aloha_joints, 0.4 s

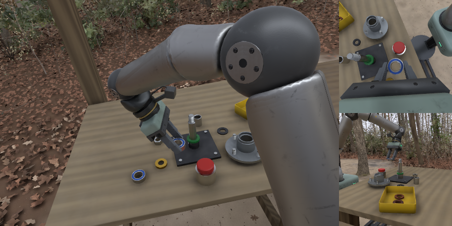R joints -15 24 21 93 -27 89 -33, 463 160 130, -12 -48 -87, -97 24 0, 43. Torso joints 403. Base. Camera -8 187 539, 84 -3 -54, -12 -98 -13
[-0.258, 0.420, 0.369, 1.627, -0.473, 1.546, -0.584, 0.39, 0.403, 0.000, 0.000, 0.000]

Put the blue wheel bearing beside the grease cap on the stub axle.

[-0.191, 0.505, 0.323, 1.367, -0.532, 1.663, -0.771, 0.24, 0.403, 0.000, 0.000, 0.000]
